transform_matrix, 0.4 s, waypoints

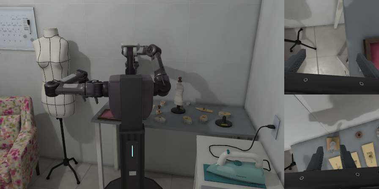R 595 -35 274, 30 -16 -94, -46 -89 0, 35. L 400 333 88, 35 -15 -92, -43 -90 -1, 110. Base. Camera -1470 28 816, 94 -6 -34, -7 -100 0
right matrix: 0.836 -0.457 0.304 0.595 -0.429 -0.890 -0.156 -0.035 0.342 -0.001 -0.940 0.274; gripper: 0.035
left matrix: 0.833 -0.429 0.349 0.400 -0.401 -0.903 -0.153 0.333 0.381 -0.013 -0.924 0.088; gripper: 0.110
base: 0.000 0.000 0.000

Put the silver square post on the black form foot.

right matrix: 0.836 -0.456 0.306 0.596 -0.429 -0.890 -0.155 -0.036 0.343 -0.002 -0.940 0.225
left matrix: 0.833 -0.429 0.350 0.400 -0.401 -0.903 -0.153 0.333 0.382 -0.013 -0.924 0.088
